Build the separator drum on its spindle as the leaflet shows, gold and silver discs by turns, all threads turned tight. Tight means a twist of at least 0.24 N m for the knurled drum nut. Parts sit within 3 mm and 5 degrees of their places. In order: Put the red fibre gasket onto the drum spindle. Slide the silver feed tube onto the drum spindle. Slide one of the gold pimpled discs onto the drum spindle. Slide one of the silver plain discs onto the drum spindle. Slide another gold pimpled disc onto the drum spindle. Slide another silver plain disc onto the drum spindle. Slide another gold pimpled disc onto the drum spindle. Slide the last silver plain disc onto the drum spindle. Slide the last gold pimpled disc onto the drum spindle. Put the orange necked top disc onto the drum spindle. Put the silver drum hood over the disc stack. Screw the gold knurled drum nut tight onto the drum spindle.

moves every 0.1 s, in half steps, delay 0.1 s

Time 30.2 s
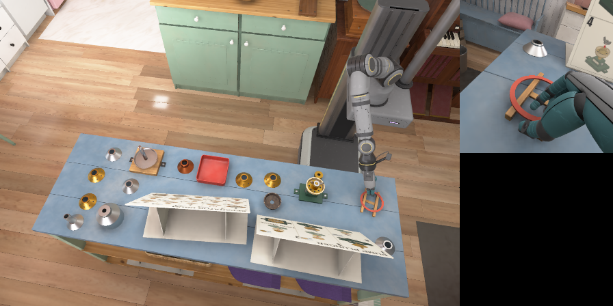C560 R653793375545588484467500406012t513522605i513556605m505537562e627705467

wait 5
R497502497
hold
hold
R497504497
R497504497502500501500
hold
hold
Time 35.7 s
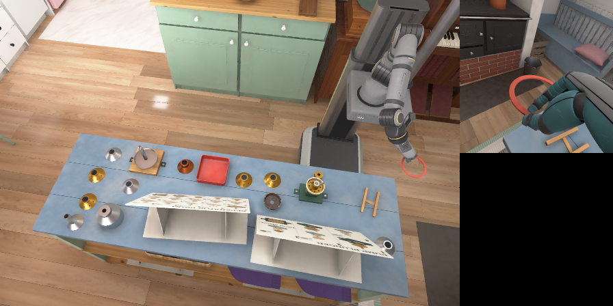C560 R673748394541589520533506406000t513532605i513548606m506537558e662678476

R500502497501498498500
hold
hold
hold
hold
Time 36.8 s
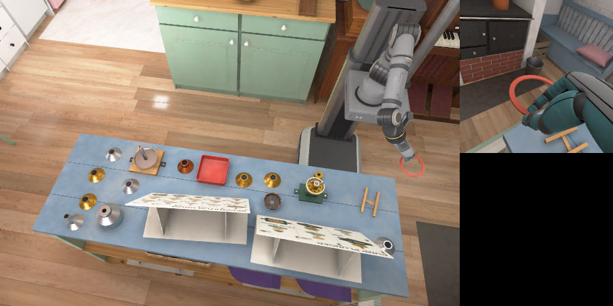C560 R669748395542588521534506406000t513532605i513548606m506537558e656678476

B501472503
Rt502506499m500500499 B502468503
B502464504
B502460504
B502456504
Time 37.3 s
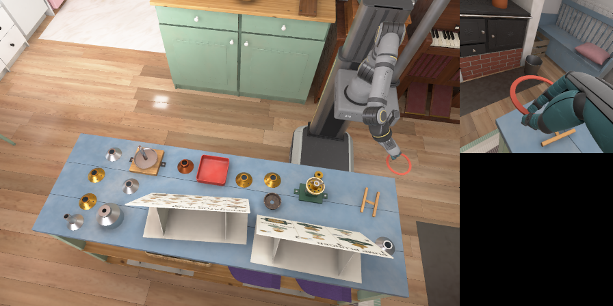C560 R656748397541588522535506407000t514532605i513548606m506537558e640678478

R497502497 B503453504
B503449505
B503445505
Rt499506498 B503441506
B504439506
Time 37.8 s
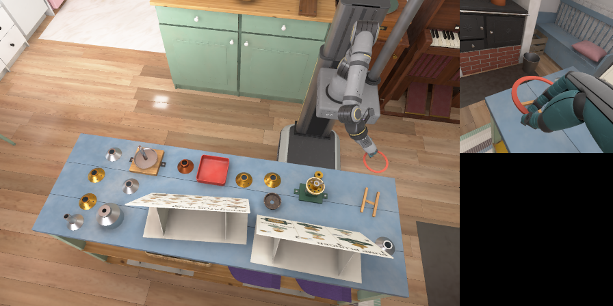C560 R632748400541588522537506407000t514532605i513548606m506537558e615678481

B504436506
B504433506
B503430507
B504428507
B504426507
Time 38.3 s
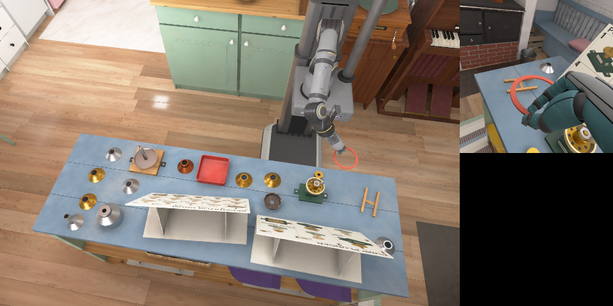C560 R605748404541588523539506408000t513532605i513548606m506537558e590678484

B505424507
B504423508
B505421508
B505420508
B505418508
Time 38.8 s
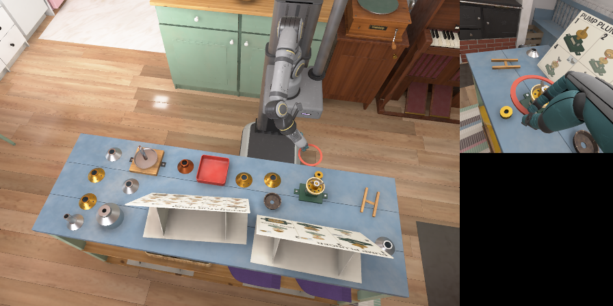C560 R567748407540588524541506409000t513532605i513548606m506537558e545678487

B504418508
B504417508
B505417508
B505417508
R498502496 B505417508
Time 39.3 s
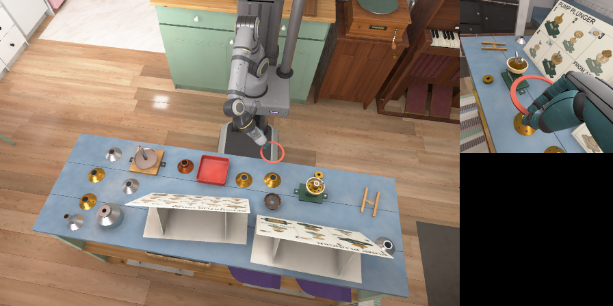C560 R529748410539588525544506410000t513532605i513548606m506537558e505678489

B505417508
B505418508
B504419508
B504421507
B504422507
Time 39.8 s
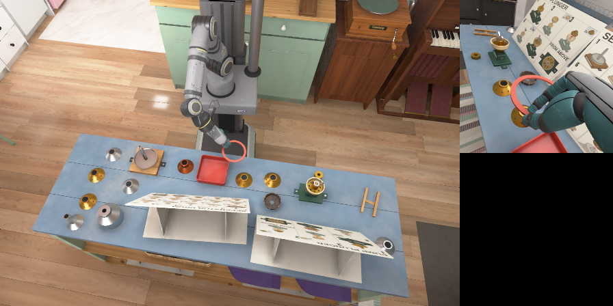C560 R491748412539588527546506412000t513532605i513548606m506537558e465678490

B505423507
B505425508
B505427507
B504430507
B503432507
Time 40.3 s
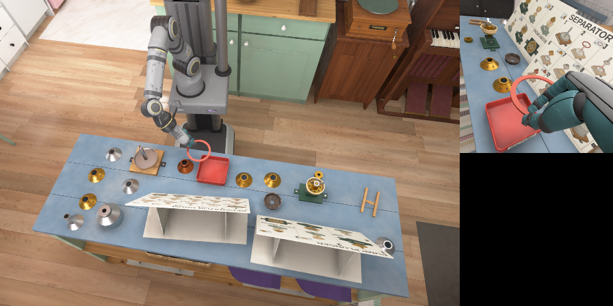C560 R457748412538588528549506413000t513532605i513548606m506537558e429678490

B503435506
B504437506
B504440506
B503444506
B502447505
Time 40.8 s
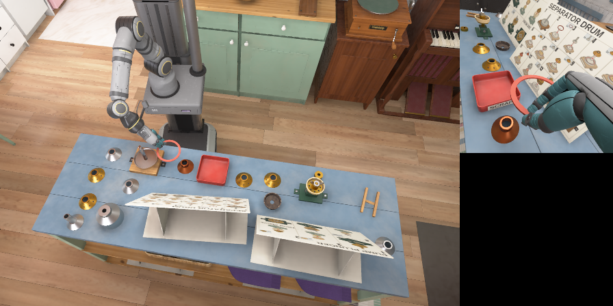C560 R427748412537588528550506414000t513532605i513548606m506537558e399678489

B502451504
B503454504
B503458504
B502462504
B502467503
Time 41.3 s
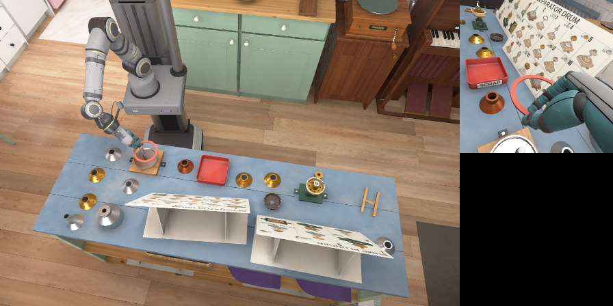C560 R406748411537588529552506415000t513532605i513548606m506537558e377678488

B502471503
B501475503
B501479502
B501483501
B501487501
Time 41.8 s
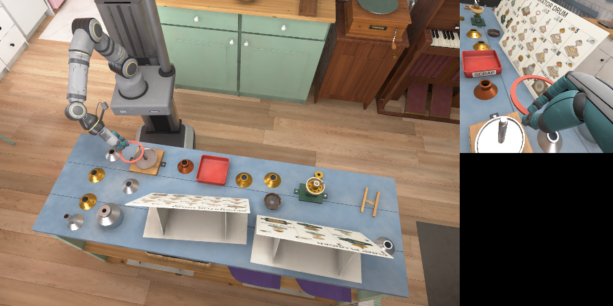C560 R395748411537588529553506415000t513532605i513548606m506537558e367678488

B500492501
hold
hold
hold
hold
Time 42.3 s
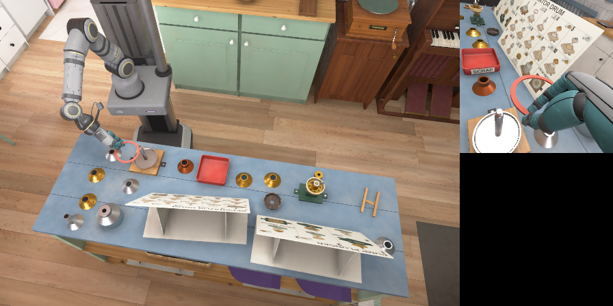C560 R391748411536588529553506415000t513532605i513548606m506537558e363678488

hold
R503506505500492500500
R506508518502484501500
R514514534502472501500
R518522545504462501500
R520536552504458501500
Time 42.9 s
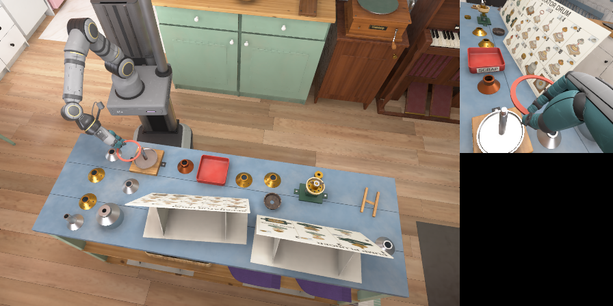C560 R392749414534588532559507420000t513532605i513548606m506537558e363678488

R518552548504460501500
R514578534503472500500
R508602519
R504620508
R500626503
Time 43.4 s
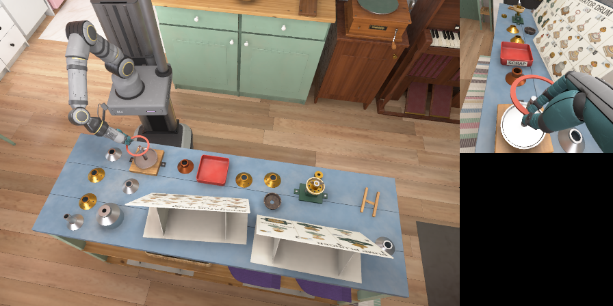C560 R395761422526588540574508434000t513532605i513548606m506537558e360681482

R500612500
R498592499
R500562497499500502500
hold
hold
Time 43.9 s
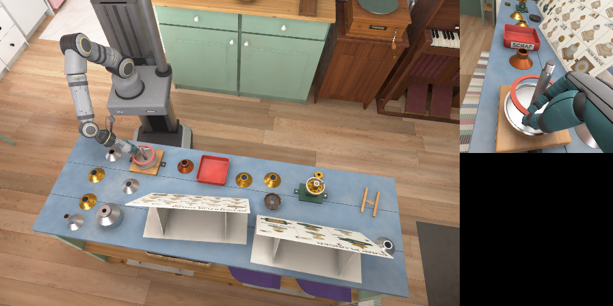C560 R395778422526588541575508434000t513532605i513548606m506537558e356686475

hold
hold
hold
R503512497
R504522498
R504528498
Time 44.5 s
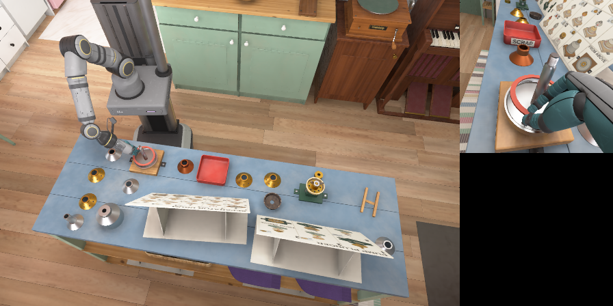C560 R396781422525588540575509434000t513532605i513548606m506537558e356687474

R503530497
R503528497
R501524496
R500518497
hold
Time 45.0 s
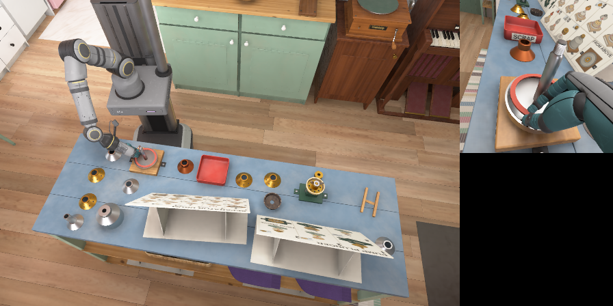C560 R396785422526588540574509434000t513532605i513548606m506537558e355689471

hold
hold
Rt500504499i500496499
Rt500501500i500498500
Rt500499500i500501500
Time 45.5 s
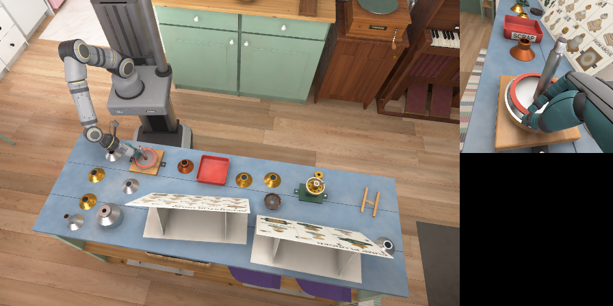C560 R396785422525588540574509434000t513532605i513548606m506537558e355689471

R501506498t500498500
Rt500497500i500501499
Rt500496500i500502499
Rt499492500i499506500m500500501
Rt499489500i500508500m500500502
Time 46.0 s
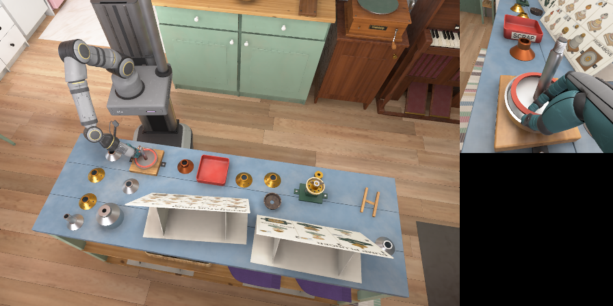C560 R396785422525588540574509434002t514530604i513552605m506537558e355689471

Rt498489500i499504500
Rt499496500i500501500m500500502
Rt500501500m500500502
hold
Rm500500502
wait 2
R493486499
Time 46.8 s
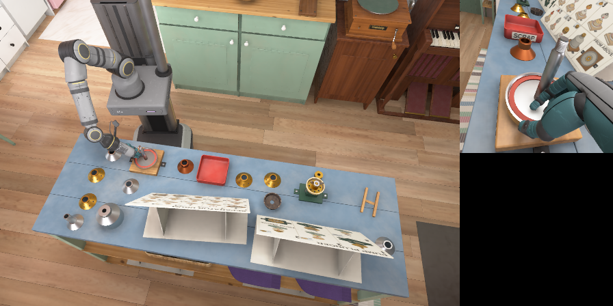C560 R396786422525588540575509434011t513523605i513556605m506537562e355689471

R486470499500502500500t500497500i500502500
R470462483500512500500t500492500i500508500
R458466463500524500500t500492500i500508500
R442474438498538499500t500494500i500506500
R433482420497548500500
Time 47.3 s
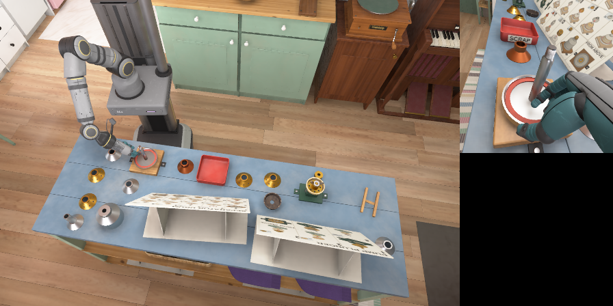C560 R392780420528588538570509429021t513516605i513563606m506537562e355687474

R426486410496554499500
R423488404496556499500
R423490404496556499500
R421490403497556500500
R424490403497556500500
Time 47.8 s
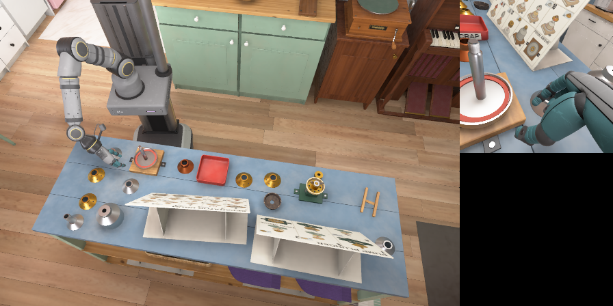C560 R379777403539589525543507410024t513514605i513564606m506537562e352688473

R424490403497556500500
R424490403494556501500
R424490403494556501500
R423490404494556501500
R426488404496558499500
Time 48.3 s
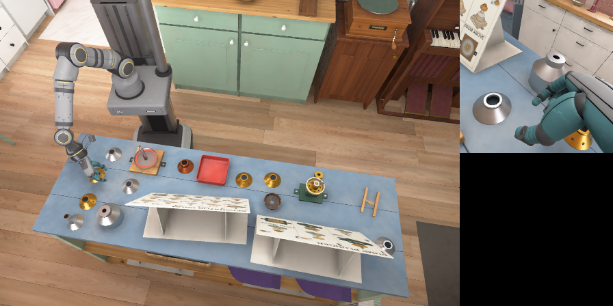C560 R367775387545589510512505401024t513514605i513564606m506537562e351691470

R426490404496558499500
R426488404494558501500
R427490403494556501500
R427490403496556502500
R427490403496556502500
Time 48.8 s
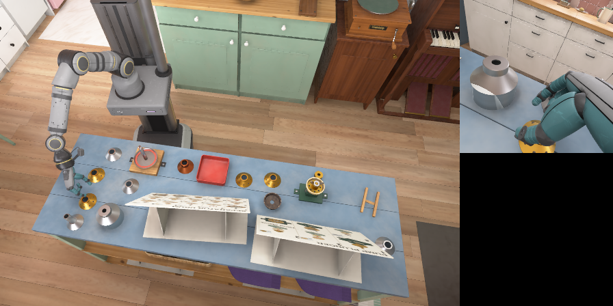C560 R352772368545589489473502404024t513514605i513564606m506537562e354697463

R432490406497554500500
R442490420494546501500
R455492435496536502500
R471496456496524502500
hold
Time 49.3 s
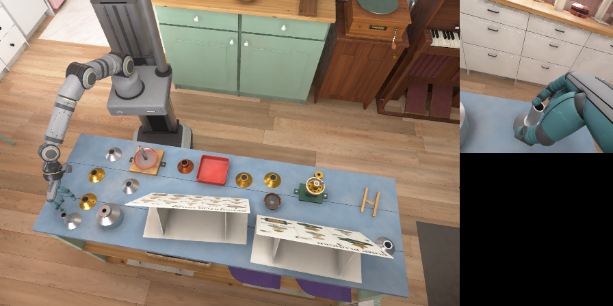C560 R340770353539588475445501416024t513514605i513564606m506537562e360706455

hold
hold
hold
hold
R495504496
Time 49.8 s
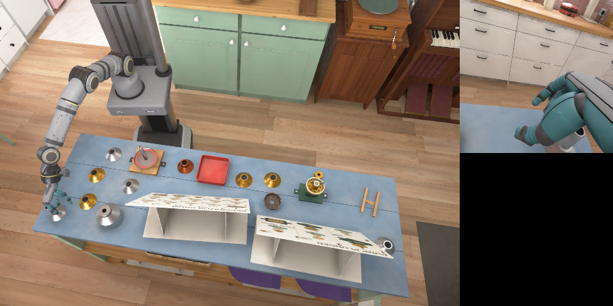C560 R339770351538588473442500418024t513514605i513564606m506537562e360706454

R483506499
R463510501
R441516506
R423520510501500498500
R410522513
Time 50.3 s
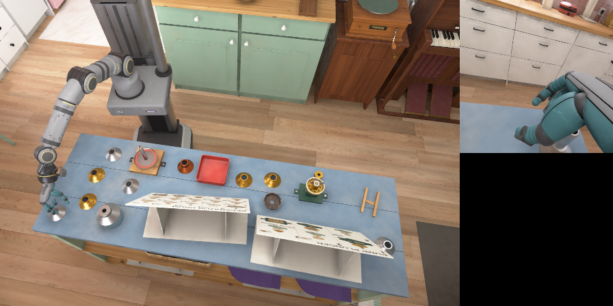C560 R332772352538588473442500418024t513514605i513564606m506537562e356708454

R406524512
R412524511
R423526510
R445530505
R465536502
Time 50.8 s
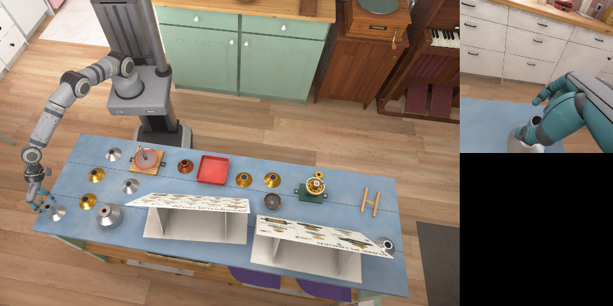C560 R317776355539588473442500418024t513514605i513564606m506537562e348714454

R483540499
R493538497
R497530495
hold
hold
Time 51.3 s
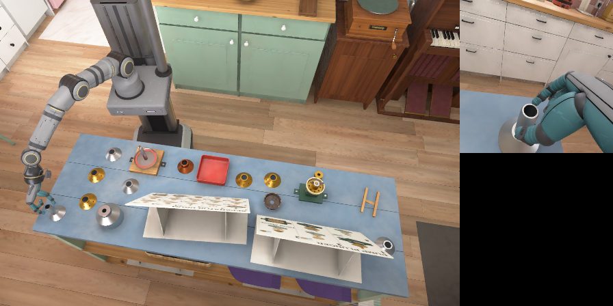C560 R315781355539588473442500418024t513514605i513564606m506537562e346717454

Rt500504500i500497500
Rt500506500i500495500
Rt500506500i500494500
Rt500505500i500494500
Rt500505500i500494500
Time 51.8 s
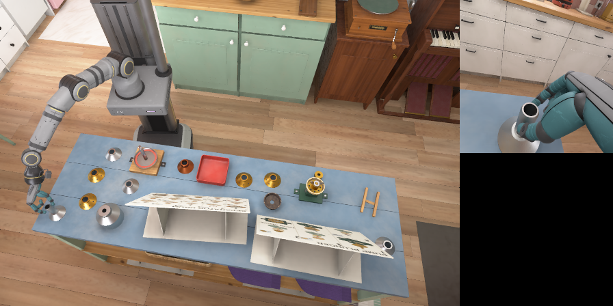C560 R315782355538588473442500419015t513520605i513558606m506537562e346718454

Rt500500499i500494500
Rt500499500i500494500
Rt500504499i500496499
Rt501510498i501493497m500500498
Ri501494498m500500497
Rt501510498i501493498
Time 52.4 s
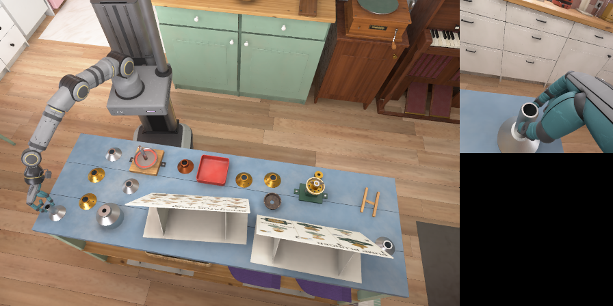C560 R315782355538588473442500419011t513522604i513554605m506537560e346718454

Rm500500497
Ri501492498
Rt500509498m500500497
Rt500510498i501491498
Rm500500497
Rt501510498
Ri502490497m500500498
Rm500501498
Rt501511497
Ri501490497
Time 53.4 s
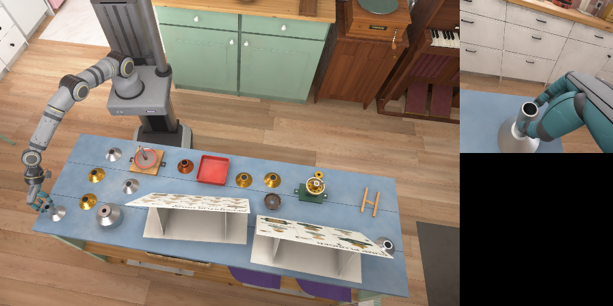C560 R315782355538588473442500419010t513523605i513554606m506537553e346718454

hold
R498504493i501489497
Rt501512497
Ri502489496
Ri502488496
hold
R500496497t501513496
R503484497i502488496
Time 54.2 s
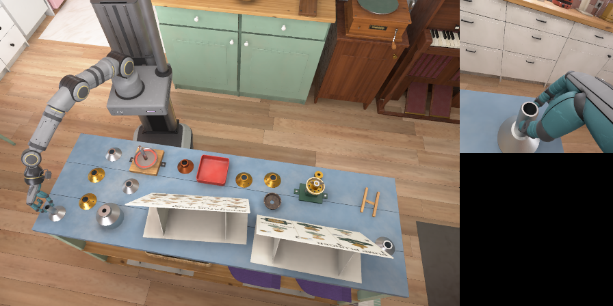C560 R315782355538588473442500419010t513523604i513553605m506538553e346718454

R515470507500492500500t501514496
R538460520500480500500i502487496
R564454539500468500500
R585450553500456500500
R601448563500450500500
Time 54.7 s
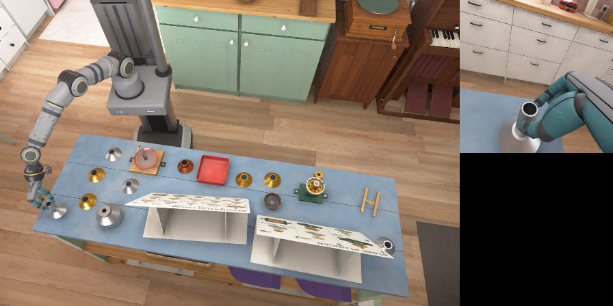C560 R321776359541588476450500414010t512523604i513554605m506538553e346708458

R610448568501446498500
R613448570501444498500
R613448570501444498500
R613448570501444498500
R614448572501444498500
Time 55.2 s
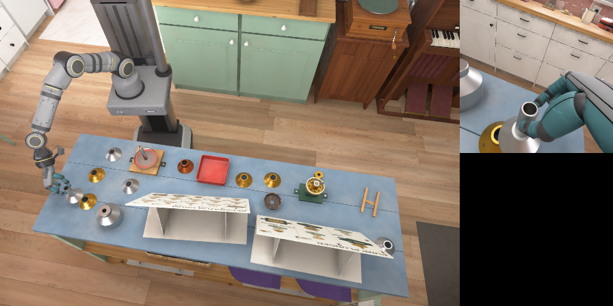C560 R341766372546588491481500402010t512523604i513554605m506538553e348694468

R614448572501444498500
R614448572503444500500
R613446570503444500500
R613446570503444500500
R614446572501444498500
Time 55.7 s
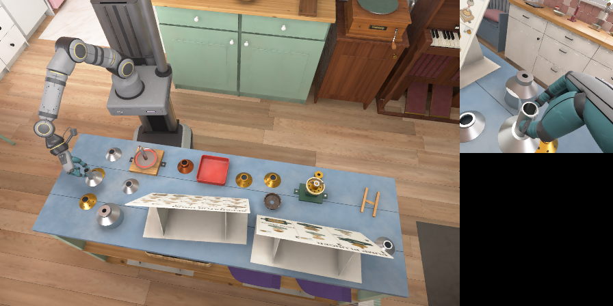C560 R360757385546588506512500401010t512523604i513554605m506538553e352687475

R614448572501444498500
R614450572501446498500
R616452573501444498500
R617456571501444498500
R619464573501444498500
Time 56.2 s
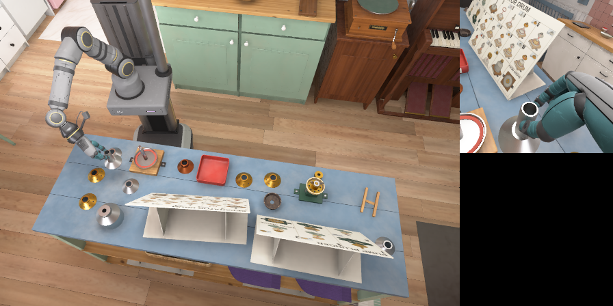C560 R383746401541588522548500412010t512523604i513554605m506538553e360680483

R614476569503448500500
R600492560503452500500
R578512547501462498500
R552532531501476498500
R529538515
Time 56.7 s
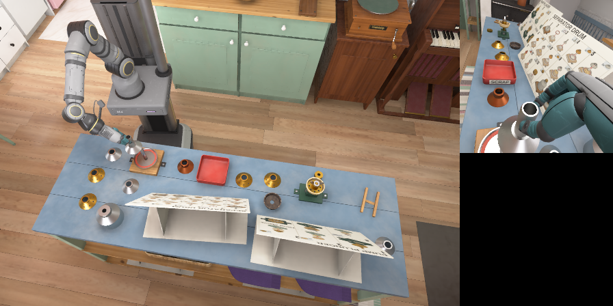C560 R401743412533588534571500430010t512523604i513554605m506538553e364679485

R513530506
R506518499500498500500
R501508498t503514497
hold
hold
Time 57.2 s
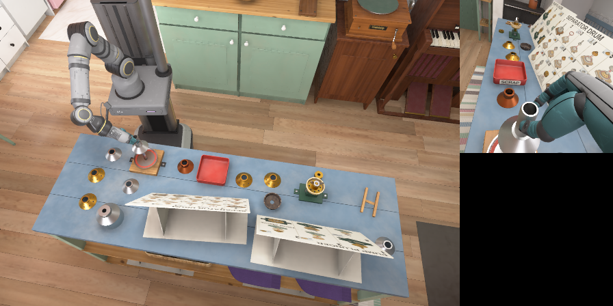C560 R404748415531588535575500434010t513523605i513554605m506538553e364679484

hold
hold
hold
R500500497
hold
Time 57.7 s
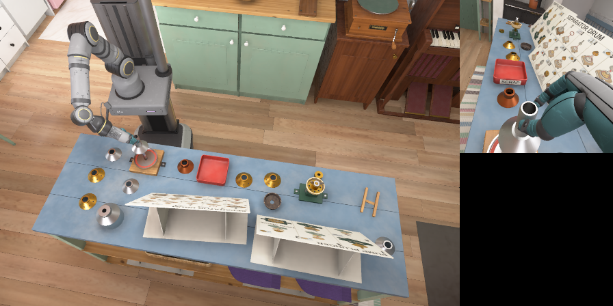C560 R404748415531588535575500434010t514523605i513554605m506538553e364679484

Rt500513496
hold
hold
R497512495
R495526493
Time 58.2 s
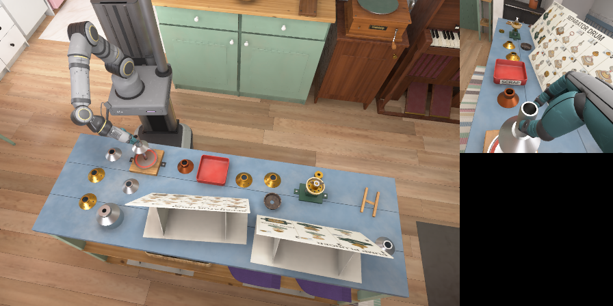C560 R404747415531588535575500434010t513523605i513554605m506538553e364679484

R495538493
R497546495
R498550496
R500556497
R500570497
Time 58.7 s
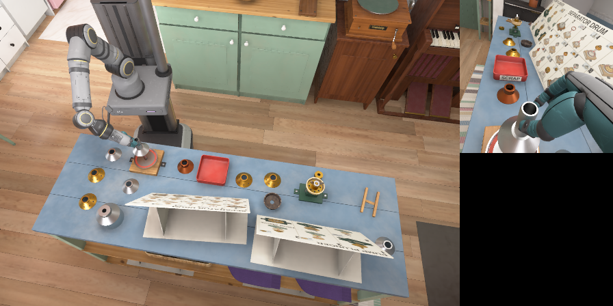C560 R404754415531588535575500434010t513523605i513554605m506538553e362681481

R498582499
R498586499
R498580499
R500564497
R500548497
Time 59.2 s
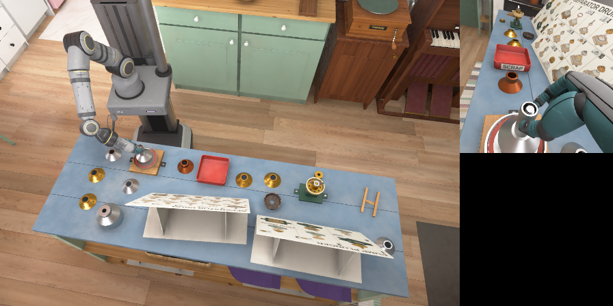C560 R404768415531588536575500434010t512523605i513554605m506538553e359685474

hold
R500516497
hold
hold
hold
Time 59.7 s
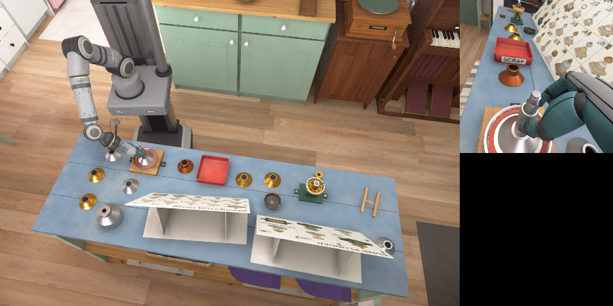C560 R404773415531588535575500434010t512523605i513554605m506538553e359686473

Rt502510497i502490497
R498502496t501504499i501496499
Rt500499500i500501500
Rt500499500i500501500
Rt500498500i500502500
Rt500498500i500502500
Rt500495500i500505500m500500501
Rt500494500i500507500m500499505
Rm500498506
Rm499499506
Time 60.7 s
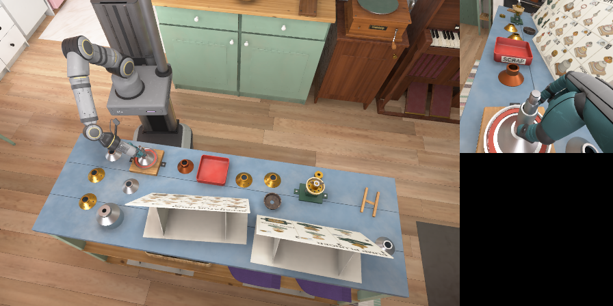C560 R404773415531588535575500434021t512516605i513563606m506537557e358686473

Rm499500505
hold
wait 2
R497500495
R487494482
R471484466t501498500i500502500
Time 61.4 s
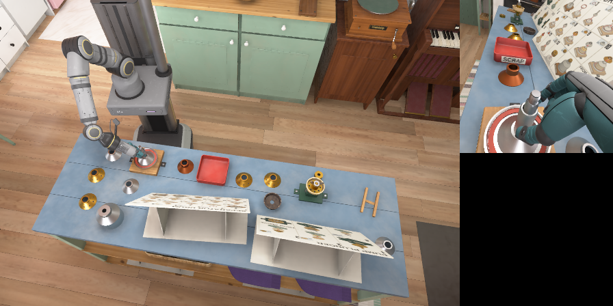C560 R404773415531588535575500434023t512515605i513564606m505536562e358687473

R448476443500504500500t501495500i500505500
R425474427500510500500
R407486420500524500500t500497500
R397502424500536500500
R392518431500548500500
